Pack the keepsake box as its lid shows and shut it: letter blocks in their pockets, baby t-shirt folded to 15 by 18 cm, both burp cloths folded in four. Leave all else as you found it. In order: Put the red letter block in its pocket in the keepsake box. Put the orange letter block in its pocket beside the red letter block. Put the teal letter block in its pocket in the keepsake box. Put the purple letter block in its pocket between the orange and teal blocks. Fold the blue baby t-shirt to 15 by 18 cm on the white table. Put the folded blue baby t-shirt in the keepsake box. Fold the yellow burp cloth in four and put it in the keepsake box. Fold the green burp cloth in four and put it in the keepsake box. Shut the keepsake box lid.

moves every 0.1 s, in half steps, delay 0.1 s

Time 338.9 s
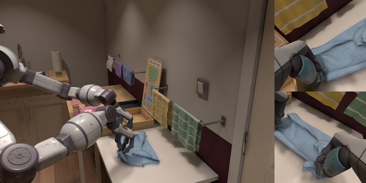C518 R477670527483599504595515526000t521550654i532561655m506563654e396619420 L476675580489599489403488481000t519451654i528440654m505437654e368631657

R527488505496500512500 L514492504498500511500
R530492507496500514500e528482531 L516494503499500509500
R527496505496500514500 L516496503499500509500
R530496507496500514500 L516498503497500510500
R528502507496500514500 L514500504497500510500
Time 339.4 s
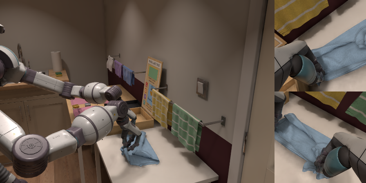C518 R484667529471596501593528525000t521550654i532561655m506563654e404615428 L479673580480597488404478482000t519451654i528440654m505437654e373628653

R530502508496500512500 L517500505499500509500
R528506507496500512500 L518502504499500509500
R528510507497500510500 L516504503499500509500
R527512503498500507500 L514506504498498507500
R523514505498500507500 L514508504500500506500
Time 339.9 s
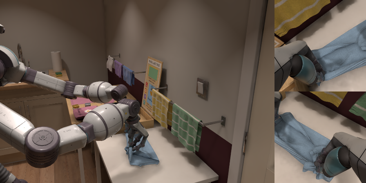C518 R491668531461592498589539524000t521550653i532561655m506563654e410613439 L483673581472595486406469482000t519451654i528440654m505437654e378626649

R523516505498500507500 L512508504500500506500
R522518507498500505500 L512508504499500504500
R521518505498500505500 L512510504499500504500
R518516504498500505500 L511510500499500504500
R518514502498500505500 L509508501499500504500
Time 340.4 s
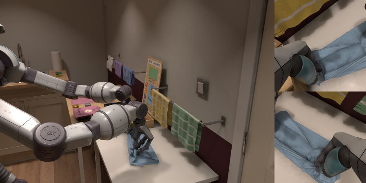C518 R496672532455589497586545524000t521550653i532561655m506563654e413613448 L486675582467593485408465482000t519451654i528440654m505437654e381625646

R511512502 L507506502499500503500
R509508501 L505504502499500503500
R503504501500500500500
R501500502
R500500500
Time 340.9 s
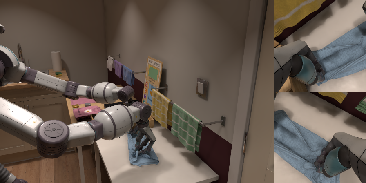C518 R499674532453588496585547523000t521550653i532561655m506563654e415612452 L487676582464592484409462483000t519451654i528440654m505437654e383625644

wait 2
R504502505 L500502500
R507502508 L500504500
R508502512 L500506500
R506502511 Le501496504
R505502507 L500502500
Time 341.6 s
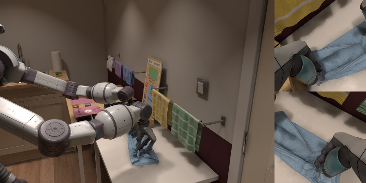C518 R500675533453588496585547523000t521550653i532561655m506563654e415612455 L487677582465592484409462483000t519451654i528440654m505437654e383625644

hold
hold
hold
hold
R503498501t504528488i496482492m500493496 L503500501t505469487i501517492m501507496
R505496502t503515493i498495497m500501498 L505498502501500497500t504483493i501505497m501499498
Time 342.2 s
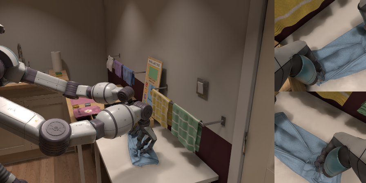C518 R500675535453588496585547523000t521550653i532561655m506563654e416612456 L487677582465592484409462483000t519451654i528440654m505437654e383624644

R507496502501500497500t501495498i498510500m500513500e504492499 L507496502t502504498i502488500m501487500
R507496502501500496500t501483500i497521500m500513500 L507496502t502514500i501481501m501487500
R508494499t502480501i498519500m500517501 L506494500499500498500t502519501m500483501
R507494502501500497500i498515500 L506494500t500514501i500487501m500490501
R507496502501500497500t500495500i499505500m500506501 L505496502501500497500t500506500
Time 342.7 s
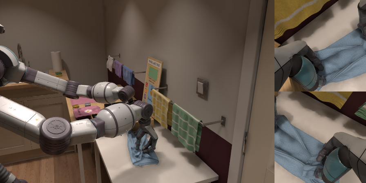C518 R503674535455589497586545523025t521534653i530581655m506580653e416611456 L489676582466593485408464482024t522464654i529421655m506420654e383624644

R507496502501500497500 L507496502
R507496502501500497500 L506496500501500497500
R507496502501500497500 L506496500
hold
hold
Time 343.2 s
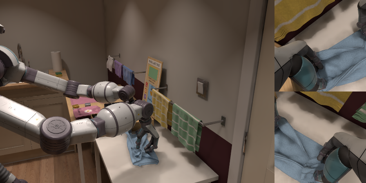C518 R504673535457590498587543524031t522532653i530583654m506584654e417611456 L491675583468594486408465482030t522468653i529417655m506417654e384623644

R500500500
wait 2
R500490500500498494500 L499488503499500496500
R498478501502496487500 L496474506499502490500
R498464501504494482500 L493458509499504485500
R495458498505492479500 L488450508500504483500
R495456493507490477500 L485446512500504481500
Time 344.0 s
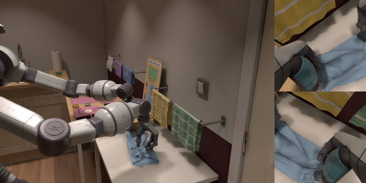C518 R505669536464593498590535527031t522532653i530583654m506584654e415610451 L490670584473595485406471484030t522468653i529417655m506417654e381623647

R499460484507488478500 L483448519500506481500
R501468478509484482500 L482454521497510484500e468488547
R501474478508480487500 L480462522496514489500
R502482474509478489500 L477468525497514491500
R502484470509476490500 L474468528496514489500
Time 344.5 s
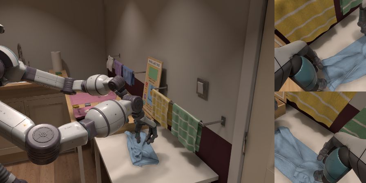C518 R505659532482598500590516540031t522532653i530583654m506584654e411610438 L486657588488598486401486491030t522468653i529417655m506417654e373621659

R501482466509476489500e482494455 L474464530496514489500
R501480466509478489500 L474464530496514489500
R501484468507482491500 L476470528497514491500
R503488472506484494500 L479476524497512492500
R501492478504488494500 L485484518498508494500
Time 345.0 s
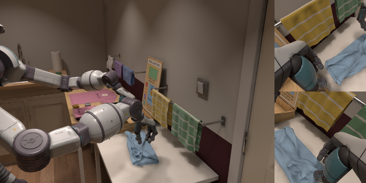C518 R506654524492600505581504559031t522532653i530583654m506584654e406609428 L480649596496599484400497504030t522468653i529417655m506417654e363619670

R502496487503490497500 L489488512497506497500
R501498491 L496492506
hold
R500500500
hold
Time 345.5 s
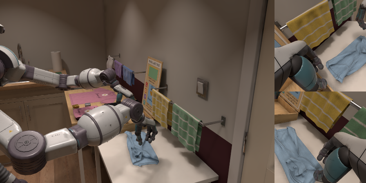C518 R506653520494600506576500564031t522532653i530583654m506584654e404609425 L478646599498598483400500509030t522468653i529417655m506417654e359618674

Rt500498500i500503500m500503500 L500502500t500501500i501499500m500499500
R501506502t500494500i500506500m500506500 L504508494503496501500t500504500i501495500m500495500
R501512504499502498500t500491500i500509500m500509500 L512518485504492501500t500508500i500492500m500492500
R502520506497504497500t500489500i500510500m500510500 L519528476506488500500t500510500i500490500m500490500
R504524505497504497500t500489500i500511500m500511500 L524534472509486501500t500511500i500489500m500490500
R505526507497504497500t500489500i500511500m500511500 L527536469511484500500t500511500i500489500m500489500
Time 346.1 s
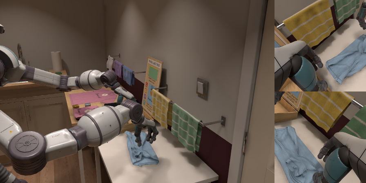C518 R506655521495600505577500563048t521524653i530593655m506593654e404610425 L480649596499599485400499504045t521475653i530409655m506409654e362620670

R503526508497504497500t500489500i500511500m500511500 L527536469511484500500t500512500i500489500m500489500
R501524510495504498500t500488500i500511500m500511500 L526536470509484501500t500511500i500490500m500489500e533512461
R503524508495504498500i500508500m500508500 L526536470508484499500m500493500
R503524508497504497500 L526538472510484499500
R502526506497506497500 L524540471511484500500
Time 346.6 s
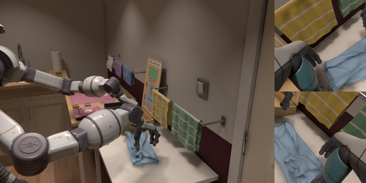C518 R507662523498600502580501560082t521507653i530610655m506610654e404613428 L487659589499600493401498489078t521491653i530393655m506393654e371624660

R502528506e502504506 L522540471509486501500
R502530506497504499500 L521542474508488499500
R503534503 L518546479
R501538504 L515548482502498499500
R501536502 L510544486e505510483
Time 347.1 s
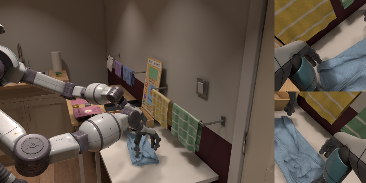C518 R508670524499600500582501557085t521505653i530611655m506611654e404615430 L493670582499600500403499477080t521492653i530392655m506392654e377628648

R500530500 L507536491
R498524501 L506526494
R498516501 L502522493
R500508500
L500504500
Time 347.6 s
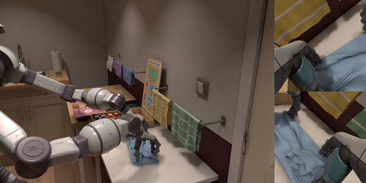C518 R508677524499600500582501557085t521505653i530611655m506611654e403618431 L495679579499600500403499478080t521492653i530392655m506392654e378631645

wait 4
L500502500
R500502500
R500504500 L500504500
R500506500
R500506500 L500504500
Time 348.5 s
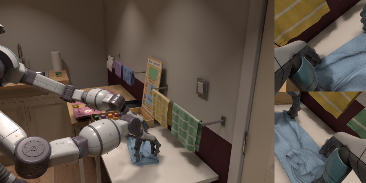C518 R508678524499600500582501557085t521505653i530611655m506611654e403619431 L495679579499600500403499478080t521492653i530392655m506392654e378631645

R500506500
hold
R500504500 L501504502t500501499
R500504500 Li500499499
R500506500
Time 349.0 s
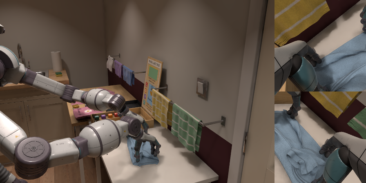C518 R508679524499600500582501557085t521505653i530611655m506611654e403619431 L495680579499600500403499478080t521492653i530392655m506392654e378631644

L502502499
hold
R499504498 L502504499
R497504499 L502504499500502500500t501499501
R495506498498504501500 L502504499500504500500
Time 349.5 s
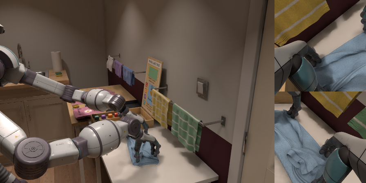C518 R508679524500600500582500557086t521505653i530611655m506611654e403619431 L495680579499600500403499478081t521493652i530391654m506392654e378631644

R492506496498506501500 L504502499500506500500i499501501
R490504495499508503500m501500501 L506504498500508500500m499499501
R490506495501508502500 L508504497500508500500
R487506494501510502500 L508504497501510502500t500498501
R483506493499512503500 L509504497501512502500t500498500m500499500
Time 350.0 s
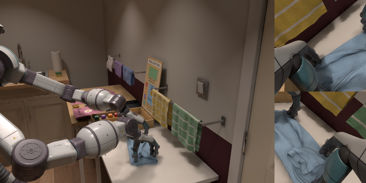C518 R506679523500600500585500552087t521505653i530611655m506613655e402620430 L496680579499600500401499483081t522493653i529392655m505392655e378631645

R481506494499514503500m500498500 L511504496498514501500i501500499
R480506492499516503500 L513506495498516501500m501501500
R478506493499518503500m499498500 L513504495500518500500t500494500i501503500m501504500
R477506493499518503500i501500500 L514504493500520500500t500492500i500505501m501505500
R475506494499520503500m499498500 L516504492498520501500t500494500i500504500
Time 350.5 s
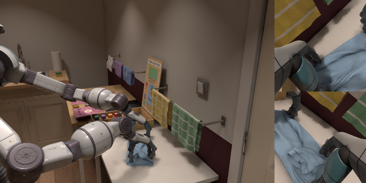C518 R501679522500600500592500540086t521505653i530611655m506612654e399622426 L499680578499600501400499497075t522489653i530394655m506395654e379629645

R472506493499520503500 L516504490498520501500m500503500
R471506495499520503500i500499500 L516504490500522500500i500502500m500502500
R471506495499522503500 L516504490500522500500m500502500
R471506495499524503500 L517504488500522500500
R471506495499524503500 L516504486498522501500m500501500
